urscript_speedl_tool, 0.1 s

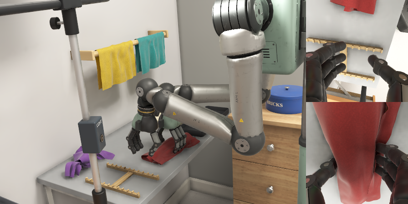R 15 614 1291, -1 100 -1, 77 0 -64, 63, tips 0 -42 145, 23 39 147, 0 39 147, -23 38 147. L -82 532 1103, -15 98 9, 83 17 -53, 39, tips 0 29 145, 23 -28 146, 0 -28 146, -23 -28 147. Base. Camera 1393, -3 31 95, 100 9 0

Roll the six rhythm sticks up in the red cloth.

speedl(in_tool([0.000, 0.000, 0.000, 0.00, 0.00, 0.00]), a=5) # right
rq_move(158) # right
set_thumb([0.000, 0.000, 0.000]) # right
set_index([0.000, 0.000, 0.000]) # right
set_middle([0.000, 0.000, 0.000]) # right
set_ring([0.000, 0.000, 0.000]) # right
speedl(in_tool([0.000, 0.000, 0.000, 0.00, 0.00, 0.00]), a=5) # left
rq_move(176) # left
set_thumb([0.000, 0.000, 0.000]) # left
set_index([0.000, 0.000, 0.000]) # left
set_middle([0.000, 0.000, 0.000]) # left
set_ring([0.000, 0.000, 0.000]) # left
set_base([0.000, 0.000, 0.00])
